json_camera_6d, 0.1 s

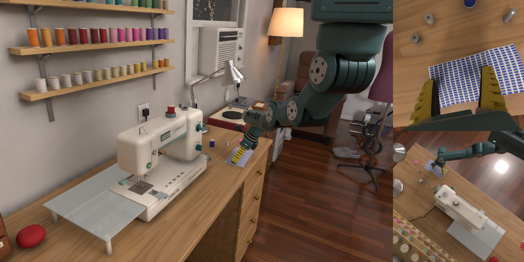R 203 134 1320, -41 76 51, 44 -33 84, 86. Base. Camera 632, 3 -92 -38
{"arm": {"position": [0.203, 0.134, 1.320], "rotation": [-0.803, -0.564, 0.195, 0.437, -0.333, 0.836], "gripper": 0.086}, "base": [0.000, 0.000, 0.000]}

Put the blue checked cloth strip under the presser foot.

{"arm": {"position": [0.203, 0.136, 1.320], "rotation": [-0.802, -0.564, 0.197, 0.438, -0.331, 0.836], "gripper": 0.076}, "base": [0.000, 0.000, 0.000]}
